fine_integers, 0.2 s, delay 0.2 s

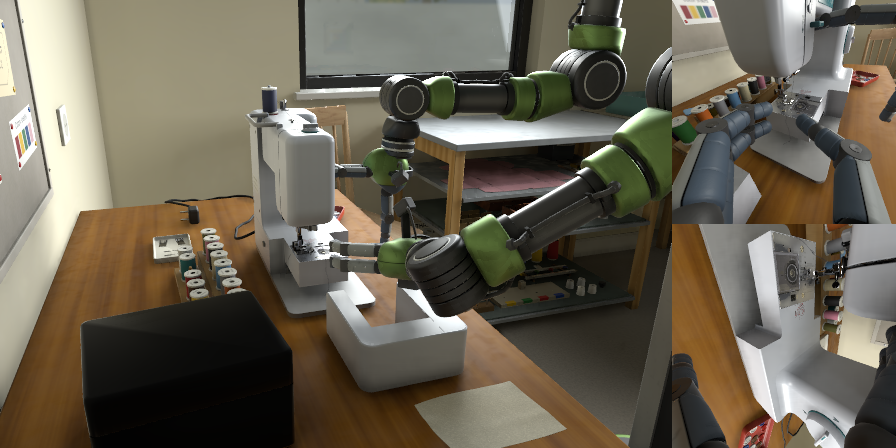R 550 -203 110, 71 10 -70, 70 9 71, 126, tips 0 -103 127, 12 102 129, -12 103 129. L 572 -46 109, 60 -78 -17, -80 -58 -17, 26, tips 0 22 146, 12 -21 147, -12 -21 147. Base. Camera 721 726 433, -16 -93 -34, -99 17 0
54974,-20254,11031,16507,18879,7900,12610,0,-10311,12689,1152,10206,12868,-1151,10283,12861,57164,-4624,10938,18004,-10895,16432,2572,0,2193,14555,1151,-2089,14650,-1152,-2089,14651,0,0,0

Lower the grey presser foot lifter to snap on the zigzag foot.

55166,-20266,9737,16535,18895,7866,12610,0,-10329,12673,1151,10194,12799,-1152,10344,12813,57201,-4629,10917,18006,-10890,16428,2585,0,2198,14566,1152,-2125,14661,-1151,-2126,14661,5,-24,1
